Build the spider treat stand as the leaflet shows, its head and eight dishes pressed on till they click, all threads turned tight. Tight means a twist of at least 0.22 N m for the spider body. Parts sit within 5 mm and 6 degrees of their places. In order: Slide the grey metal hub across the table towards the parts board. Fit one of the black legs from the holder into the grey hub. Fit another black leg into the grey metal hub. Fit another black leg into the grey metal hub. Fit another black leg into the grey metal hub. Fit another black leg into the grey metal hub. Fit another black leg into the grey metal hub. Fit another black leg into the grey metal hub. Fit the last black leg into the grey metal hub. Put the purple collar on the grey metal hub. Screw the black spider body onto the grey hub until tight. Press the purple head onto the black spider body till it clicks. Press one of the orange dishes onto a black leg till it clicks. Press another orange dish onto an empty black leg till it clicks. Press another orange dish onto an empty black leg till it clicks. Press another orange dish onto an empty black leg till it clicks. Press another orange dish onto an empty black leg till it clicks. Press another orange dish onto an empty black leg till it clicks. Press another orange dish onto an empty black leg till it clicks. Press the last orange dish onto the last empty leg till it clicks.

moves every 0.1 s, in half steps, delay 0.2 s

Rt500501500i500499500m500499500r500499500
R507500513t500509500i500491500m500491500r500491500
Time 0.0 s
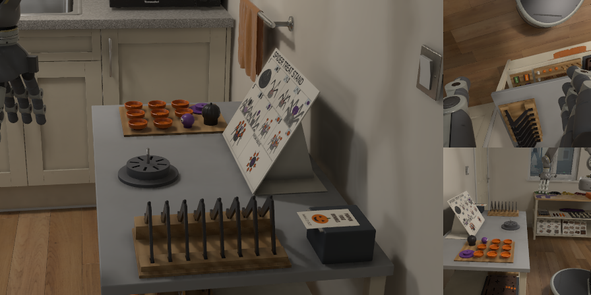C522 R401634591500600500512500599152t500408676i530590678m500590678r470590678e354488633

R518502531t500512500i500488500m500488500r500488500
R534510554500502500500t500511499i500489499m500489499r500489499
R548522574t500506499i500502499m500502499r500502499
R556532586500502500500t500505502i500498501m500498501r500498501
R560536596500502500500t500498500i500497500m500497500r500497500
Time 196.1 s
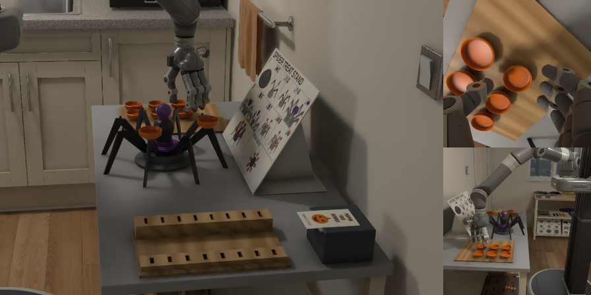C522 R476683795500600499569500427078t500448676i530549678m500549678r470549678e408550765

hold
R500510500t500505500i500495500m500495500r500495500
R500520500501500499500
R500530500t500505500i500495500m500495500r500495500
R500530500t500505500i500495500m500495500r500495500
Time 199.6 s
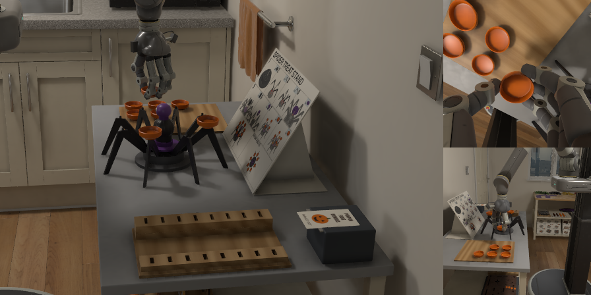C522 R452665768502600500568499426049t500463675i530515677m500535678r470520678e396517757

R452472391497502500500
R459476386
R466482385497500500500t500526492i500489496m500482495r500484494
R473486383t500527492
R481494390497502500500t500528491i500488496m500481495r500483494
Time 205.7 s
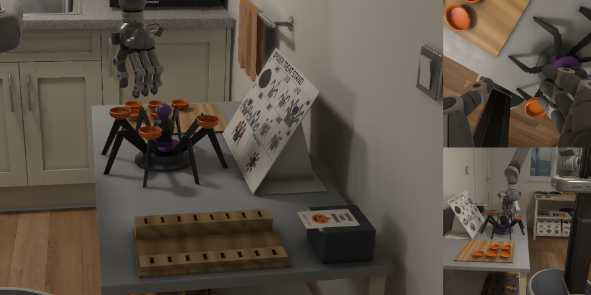C522 R445655744501600497567497426078t500448676i530549678m500549678r470549678e395499741

R528532610503498500500
R529538608
R529546603503498500500
R526556594
R523566580504498498500
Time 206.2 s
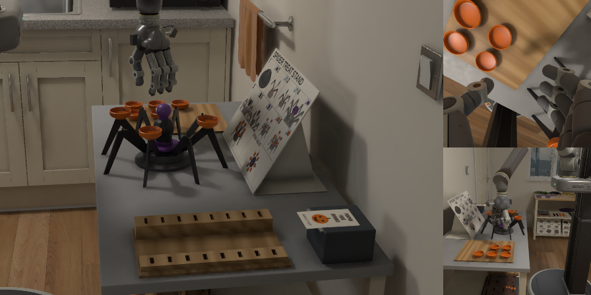C522 R453663774500600498568498427078t500448676i530549678m500549678r470549678e393515757

R517570563
R511564538
R506552517503500500500
R504530504
hold
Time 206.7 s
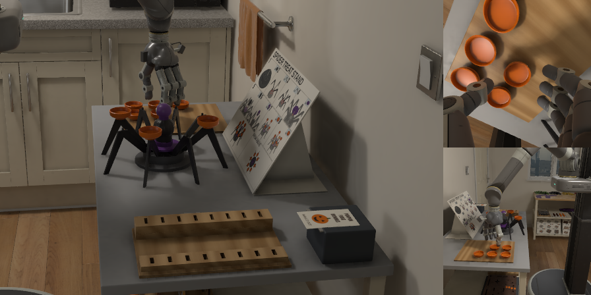C522 R458681791500600499569499428078t500448676i530549678m500549678r470549678e397536766

hold
hold
R501508499t500504500i500496500m500496500r500496500
R501520499t500505500i500495500m500495500r500495500
R500528497t500505500i500495500m500495500r500495500
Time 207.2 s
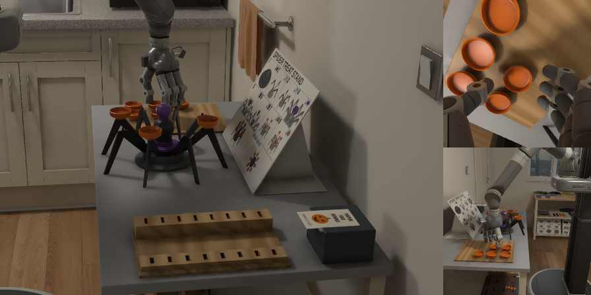C522 R458684792500600500569500427076t500449676i530549678m500548678r470549678e399539767

R499530499t500505500i500495500m500495500r500495500
R500524500t500505500i500495500m500495500r500495500
R500518500t500505500i500495500m500495500r500495500
Rt500505500i500495500m500495500r500495500
R501502499t500505500i500495500m500495500r500495500
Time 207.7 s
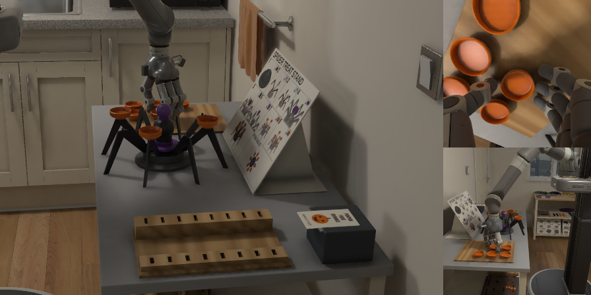C522 R458691791500600500569500427062t500456676i530541678m500541678r470541678e401545767

Rt500505500i500495500m500495500r500495500
Rt500505500i500495500m500495500r500495500
Rt500501500i500495500m500500501r500495500
Ri500495500m500501500r500495500
Rt500499500i500495500r500495500
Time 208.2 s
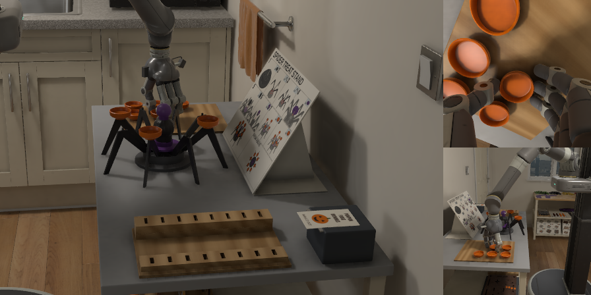C522 R458691791500600500569500427053t500460676i530534678m500537678r470534678e401545767

Ri500495500m500499499r500495500
Ri500495500r500495500
Ri500495500r500495500
Ri500495500r500495500
Ri500495500r500495500
